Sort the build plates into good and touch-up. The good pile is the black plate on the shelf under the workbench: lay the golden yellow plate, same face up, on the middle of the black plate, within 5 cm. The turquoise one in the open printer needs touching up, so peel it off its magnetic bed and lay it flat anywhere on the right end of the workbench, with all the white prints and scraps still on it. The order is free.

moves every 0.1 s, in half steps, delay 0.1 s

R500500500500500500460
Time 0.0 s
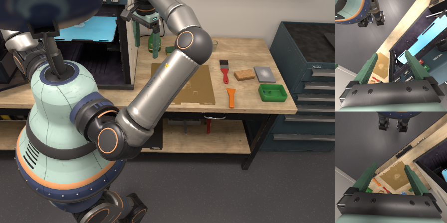C548 R488630439500600501428499570080e520582375 L426617480500600500428500569080e360582466

R500500500499502502460 L497504497501500498500
R500502500499504504460 L494512492502502492500
R502506501499508510460 L492526485503504484500
R503508503497514518460 L491542476503508476460
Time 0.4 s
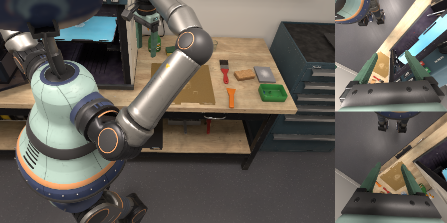C548 R488630439498600501430498571055e520582375 L425619479504600501429502570080e358583466

R505512506496520526464 L496562474504514468460
R505514506494526532500 L504584474504522461460
R507514504494528534500 L520598481504528461460
R509514505493530536500 L537606488505532462460
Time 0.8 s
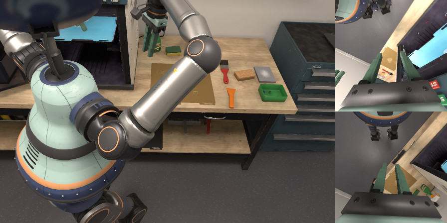C548 R489633439478597499444488582019e526587374 L425634473529596502441517579049e344603471

R509512505493530537500 L553608498504536466460
R509512505491530537500 L564612503505538470465
R510510503491530537500e534534479 L571614507506538473500e521642506
R512508502491530537500e531534474 L575608508508536473500
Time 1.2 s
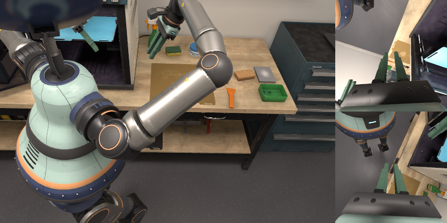C548 R491636441449586502471481594015e535597370 L439661473553584493473525593008e346646481

R513508500490530539500e532538472 L579608508510534474500
R515508500490530539500 L583606509514532475500e518564489
R515504498489530536500 L585604509516530476500e532572491
R518504495489528536500 L589602509520528475500e545586489
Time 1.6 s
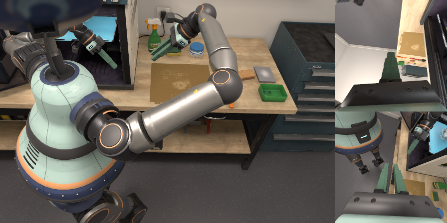C548 R494637441428569510499484599015e542605363 L457683474566574485502519598000e350663479

R518502495488528538500 L591600509526524477500e555590484
R521502494488528538500 L595594510529518480500e565586480
R522500490486528538500 L600590514536514486500e577580480
R524500489486528538500 L605584520542508494500e589570481
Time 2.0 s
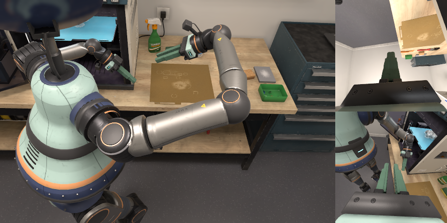C548 R499638439415548522523496597015e547614354 L478703475574566488519496598000e365682475

R525500487486528538500 L606578529546504501500e603560484
R527498485486528538500 L604570536547502510500
R530496484484528539500 L599562545549500519500
R531496482484526537500 L590550553551500526500
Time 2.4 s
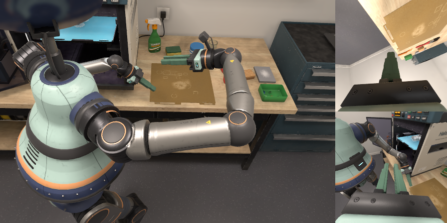C548 R505637436410526536541516590015e549622343 L501717481571570509524465591000e389692473

R533496481482528536500 L585544558552502529500
R534496479482528536500 L580540558552506527500
R534494479482526536500 L576538559551508524500
R536494478482526536500 L574534558550512520500
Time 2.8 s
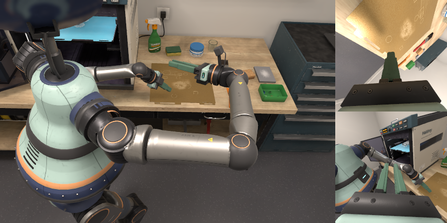C548 R512636432415507552551539577015e549627330 L519726491559574533537439570000e413689472

R538494478481526536500 L566528552546512514500
R538494478480526538500 L554524544539512510500
R536492480481526536500 L534518531529508507500
R538492480479526535500 L520512525520504504500
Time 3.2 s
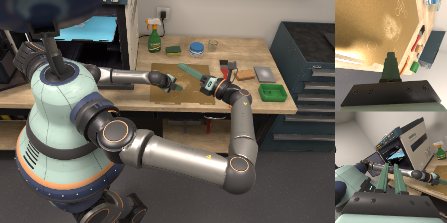C548 R521635427427494568550564559015e545631317 L532730499558566548548425546000e426685469

R539494483477524535500 L508506515510502501500
R540494487477524535500
R540492491477526533500 L499502504
R540492493477526533500
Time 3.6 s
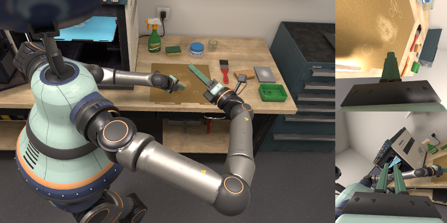C548 R528634424442490581541582540015e541632309 L534731501558564550548423542000e428685469

R540494500477524535500
R538494505477524535500
R539494510477526535500
R536496513477524533500
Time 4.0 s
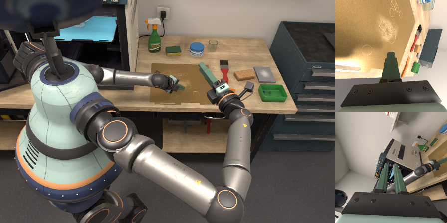C548 R538632425463493593521597516015e536633301 L534731501558564550548423542000e428684469

R531500514480522530500
R524500516484520526500
R519500512488514519500
R512500508492508512500
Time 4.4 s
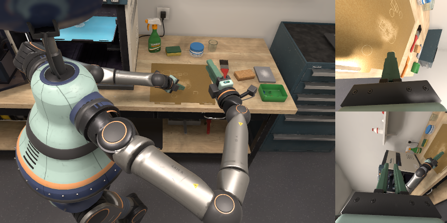C548 R544632427477499597503600502015e535633301 L534731501558564550548423542000e428684469

R507500504496506505500
hold
hold
hold
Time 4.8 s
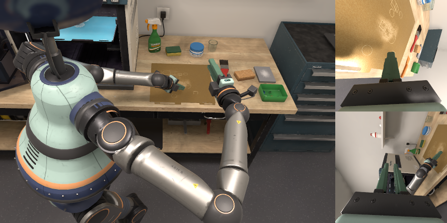C548 R545632428480500598500600500015e535633301 L533731501558564550548423542000e428684469

Le501492509
Le502486515
Le503482518
L500504500
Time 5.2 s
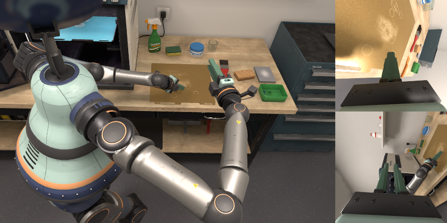C548 R545632428480500598501600500015e535633301 L534731501558564551548423542000e428682471

L501510498
L504518495
L506526495
L504534495
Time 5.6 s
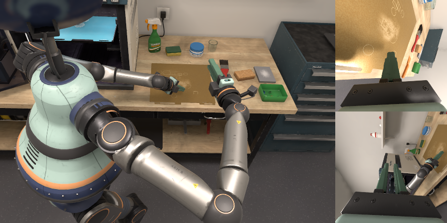C548 R545632428480500598500600500015e535633300 L534735500558564550548423542000e429682470

L504536493
L504534493
L504528493
L503518490
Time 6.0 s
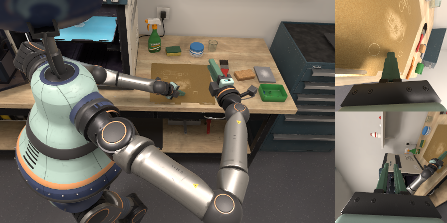C548 R545632428480500598501600500015e535633301 L535741499558564551548423542000e431684466

R501502503 L502514486
R501502502499500502500 L503514470
R502502501 L503514449
L500514439
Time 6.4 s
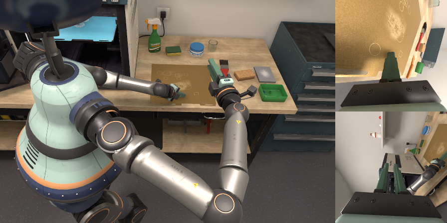C548 R544632428480500598500600500015e535633301 L536741496558563552547422541000e432684465

L499514437
L499514437
L500514433
L499514435e505508483
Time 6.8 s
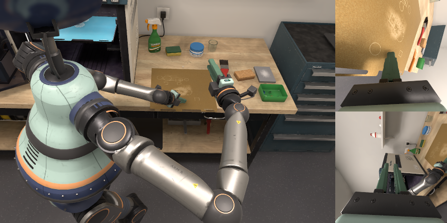C548 R544632428480500598500600500015e535633301 L536741483558563552547422541000e432688460

L498512439
L499512441
L499512443
L499508456
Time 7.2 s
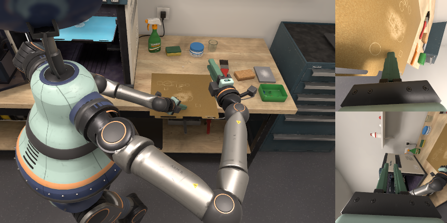C548 R544632428480500598500600500015e535633301 L536741473558563552547422541000e432689458

L497504470
L493490477498502501500
L487474475500504500500e483512501
L479468473507504492500
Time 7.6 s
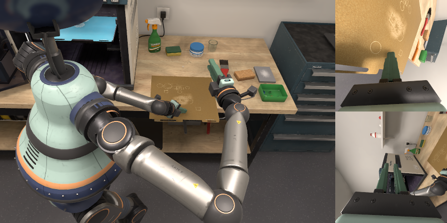C548 R545632428480500598500600500015e535633301 L535739467558563551548423542000e432690456

L471482466514506483500
L460496459520508477500
L456502453521510473500
L456504451521510471500
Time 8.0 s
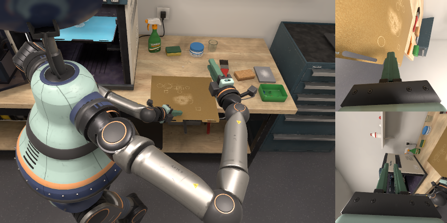C548 R545632428480500598500600500015e535633301 L527736458570547554537412529000e420697455

L456504451521510471500
L462502459518510476500
L473502473514508483500
L486502485509504490500
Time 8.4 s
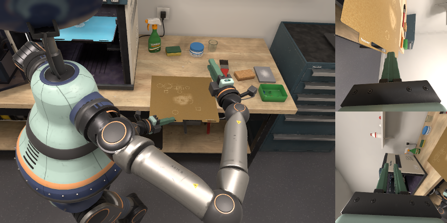C548 R545632428480500598500600500015e535633301 L519736449581527553522404515000e411701453

L495502494
hold
L500500500
L499500502500500500535
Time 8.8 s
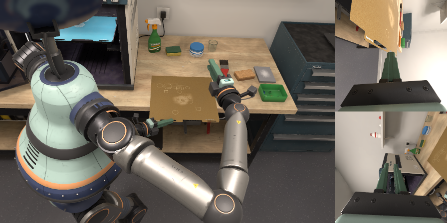C548 R545632428480500598500600500015e535633301 L518737448581524553520403513000e411701452

L496502501501500498500
L490504497504498493500
L479512494509498486500
L469516491514496481500
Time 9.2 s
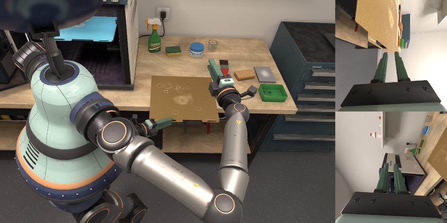C548 R545632428480500598500600500015e535633301 L517737448581520554517402511025e410702452

L464518493515496478500
L469518499515498479500
L479516514510498486500
L490512532504498493500
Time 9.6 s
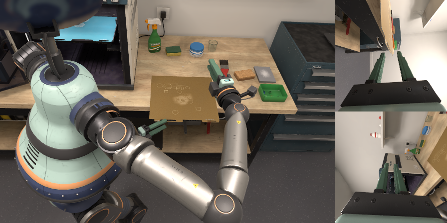C548 R545632428480500598500600500015e535633301 L510741447582502557502400501035e409704447

L497506545
L499502550500500500500
L500500546
L500500548
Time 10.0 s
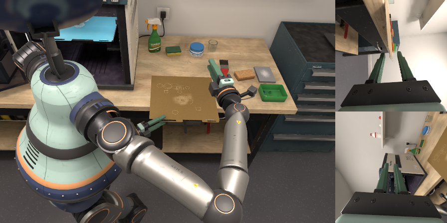C548 R545632428480500598500600500015e535633301 L509742456582500558500400500035e408703450

L501500538e501490525
L500500527
L500500515
hold
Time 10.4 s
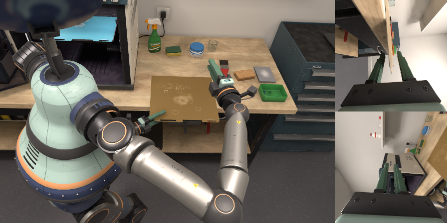C548 R545632428480500598500600500015e535633301 L509743464582500557500400500035e408701455

hold
L500500500500500500465
hold
hold
